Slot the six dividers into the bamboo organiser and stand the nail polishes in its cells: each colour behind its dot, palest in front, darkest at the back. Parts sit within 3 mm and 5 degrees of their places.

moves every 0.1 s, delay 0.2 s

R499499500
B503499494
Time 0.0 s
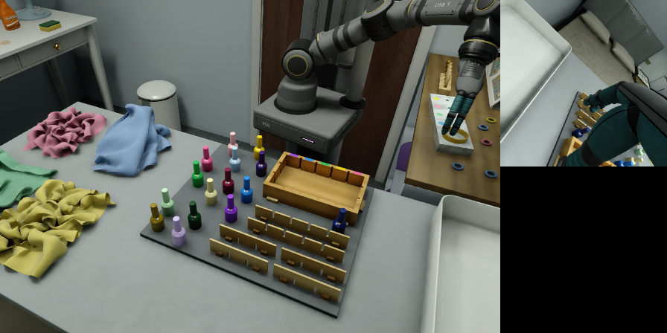C539 R606592407500600500444500417081t513490603i518589604m503590605e588572499

B511497480
R497500499 B520495465
B523495460
B518496468
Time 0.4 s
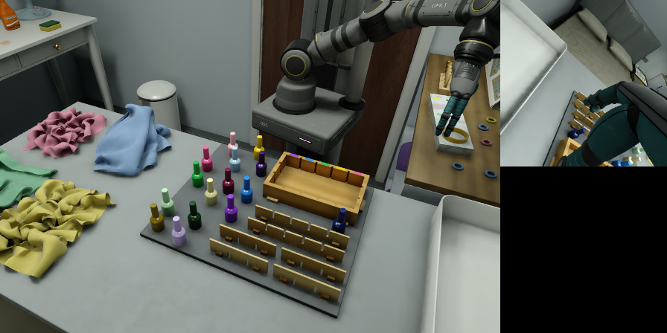C539 R600592404499600500442499419081t513490603i518589604m503590605e586572497

hold
hold
hold
hold
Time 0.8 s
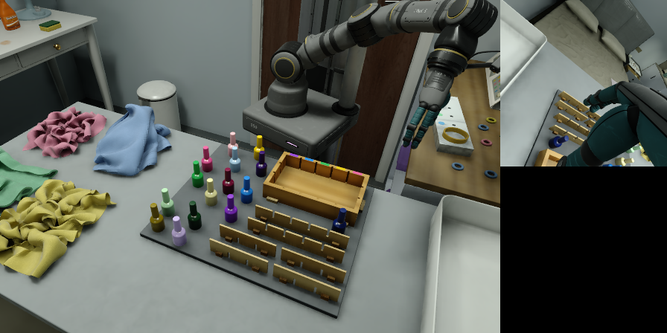C539 R585592396500600500436500423081t513490603i518589604m503590605e577572489

hold
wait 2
R498499500
R495495499499501499500
R490490497497501498500
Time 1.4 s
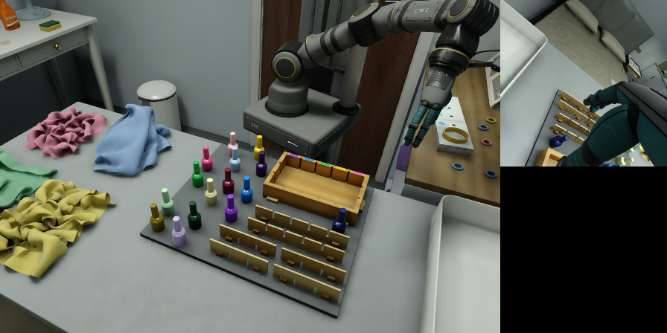C539 R585592396500600500436500423081t513490603i518589604m503590605e578572489

R484483496494502497500
R477477494492503496500e491485508
R470472493490504495500e487480509
R462468492488505494500e482476511
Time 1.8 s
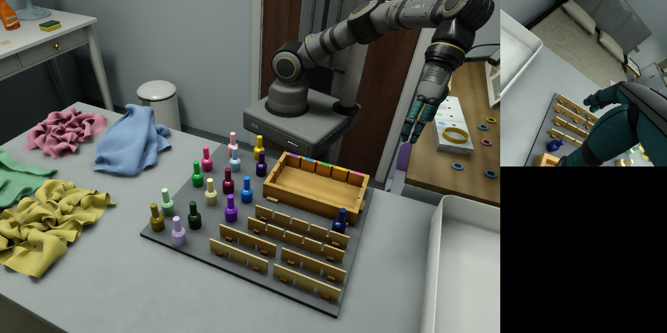C539 R582588395502600496435498424081t513490603i518589604m503590605e577570489

R455466493487506494500e480475513
R448465494486506493500e476473515
R442466494485506492500e471472517
R437470495485506491500e466471519
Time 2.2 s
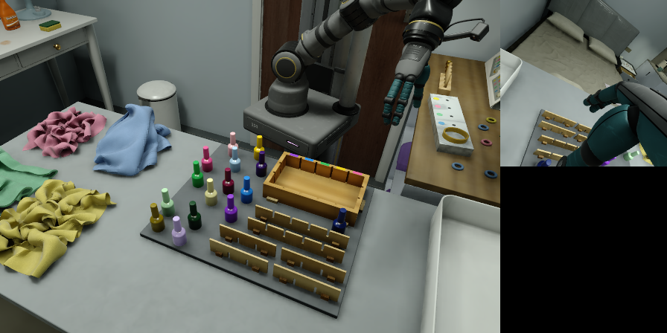C539 R570577392509598482430493429081t513490603i518589604m503590605e571563493

R434476496485505491500e461472520
R433484498486504490500e456474521
R435493498486502490500e450477522
R440501499486500490500e445480523
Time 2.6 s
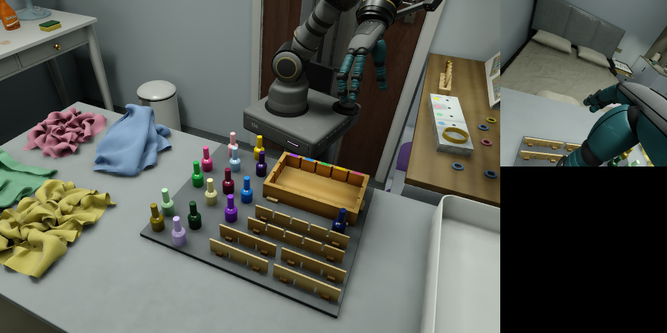C539 R548567389517592464424489436081t513490603i518589604m503590605e560553499

R448507500487497489500e441484522
R457512500488493489500e438490520
R468515499492491491500e443497512
R478518496497491495500e455502502
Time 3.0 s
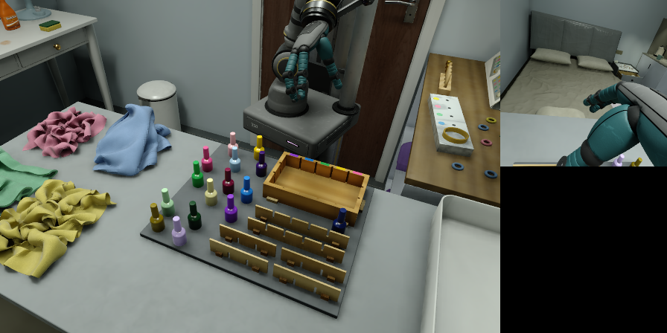C539 R529567388529582450423489437081t513490603i518589604m503590605e541545506

R485521493502493499500e468504493
R489524491505494501500e478505486
R492528489507494502500e484505482
R495534489509494503500e489506479
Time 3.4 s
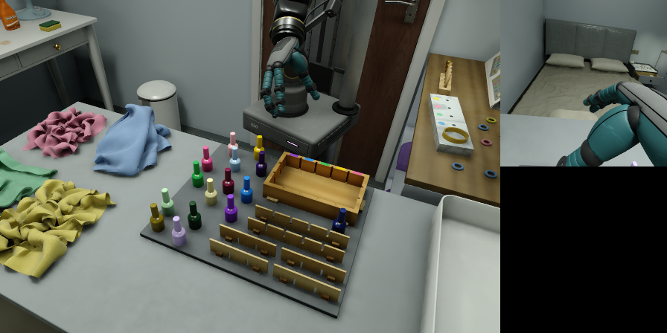C539 R522573387539578451430491430081t513490603i518589604m503590605e524545508

R498539488510493505500e493507476
R500544489511493507500e496508475
R503545489511493508500e500508474
R505546490512493509500e504508474
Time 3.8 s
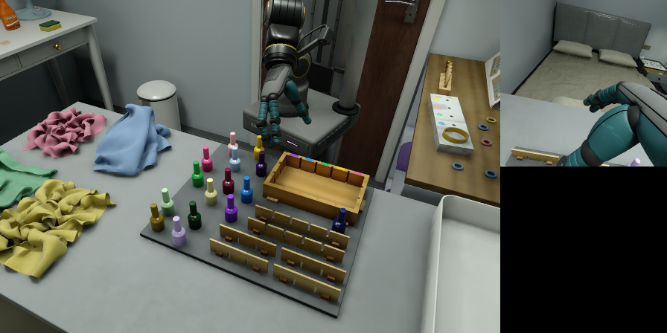C539 R520586383539584463436496423081t513490603i518589604m503590605e519547501

R507545492512492510500e508509474
R508543494511492512500e512509475
R508540495510492512500e514509478
R509536497509493513500e516508480
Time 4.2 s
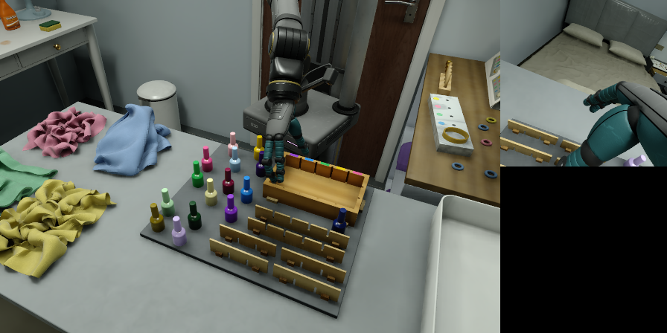C539 R522602380531593479443500418081t513490603i518589604m503590605e520550492

R508531498508493512500e517507482
R508526498507493512500e518506485
R507521499506494511500e517506487
R506517499506495511500e516506489
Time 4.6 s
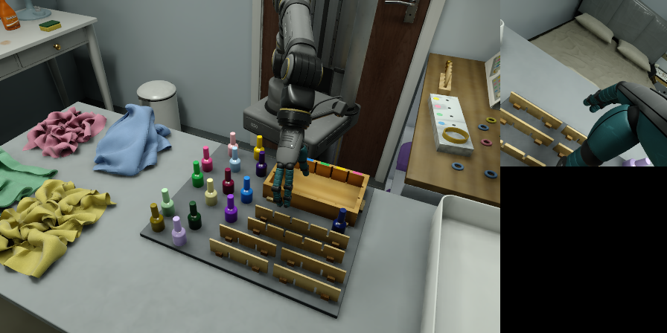C539 R525615379518598491451502413081t513490603i518589604m503590605e525553485

R505513500505495510500e514505492
R504510500503496508500e513504493
R503507500502497506500e510503496
R501504500501498505500e508502497
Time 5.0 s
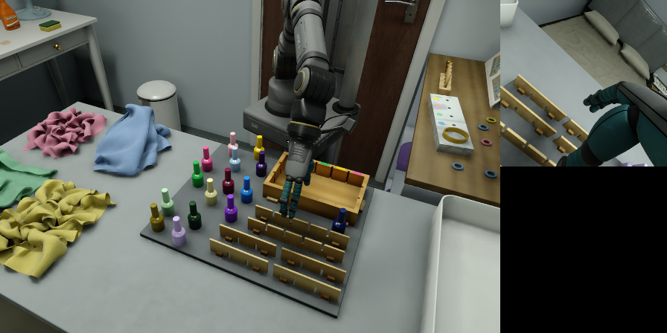C539 R527621379506600499457502410081t513490603i518589604m503590605e531555481

R500502500
hold
hold
hold
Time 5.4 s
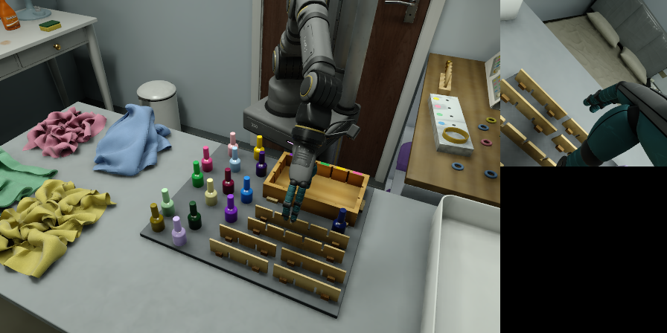C539 R527623379500600500459500409081t513490603i518589604m503590605e534556480

hold
hold
R499499501
R498498501
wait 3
R499512501t500503501i500497501m500497500
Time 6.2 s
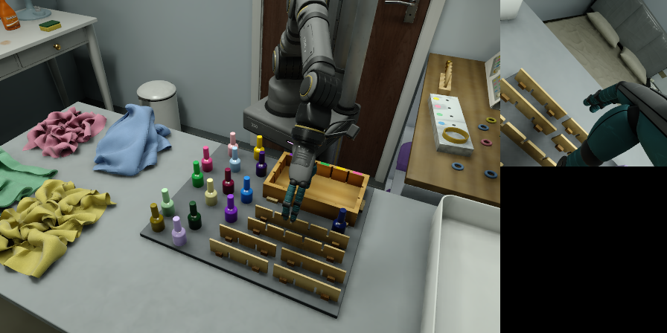C539 R527623379500600500459500409081t513490603i518589604m503590605e534556480

R499525501t500509501i500491501m500491500
R500541501501500500500t500512501i500489501m500488500
R499548501t500512500i500488500m500488500
R499546502t500511500i500490500m500488500
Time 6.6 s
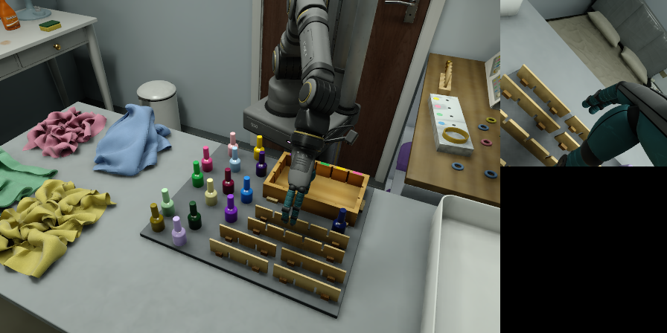C539 R527628379500600500459500409076t513495605i518583606m503584605e534556479

R499538502t500511500i500489500m500488500
R499523501t500513500i500489500m500488500
Rt500512500i500489500m500488500
Rt500511500i500489500m500489500
